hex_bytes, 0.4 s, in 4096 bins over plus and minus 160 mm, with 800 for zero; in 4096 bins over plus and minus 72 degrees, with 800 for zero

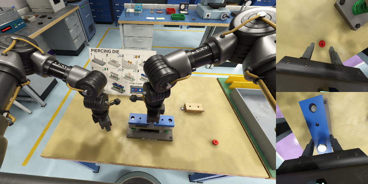R 62 498 263, 1 100 1, 8 -1 100, 50. L -164 575 274, 0 100 0, 43 0 -90, 50. Base. Camera 628, 0 75 66, 100 0 0

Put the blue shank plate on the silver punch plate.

8047FC8E8800800800A328008008008008008008BB800800800
